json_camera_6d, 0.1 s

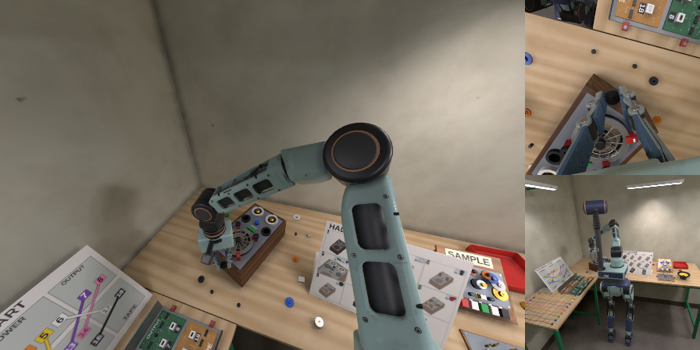R -137 307 611, 1 82 57, -98 13 -17, 23. Base. Head 17 35. Camera 1575, 0 -82 -57
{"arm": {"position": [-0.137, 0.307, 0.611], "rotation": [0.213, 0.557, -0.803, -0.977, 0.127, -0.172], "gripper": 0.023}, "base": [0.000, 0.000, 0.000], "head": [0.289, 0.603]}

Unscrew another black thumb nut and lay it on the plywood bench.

{"arm": {"position": [-0.150, 0.344, 0.618], "rotation": [-0.228, 0.555, -0.800, -0.974, -0.131, 0.187], "gripper": 0.013}, "base": [0.000, 0.000, 0.000], "head": [0.289, 0.603]}
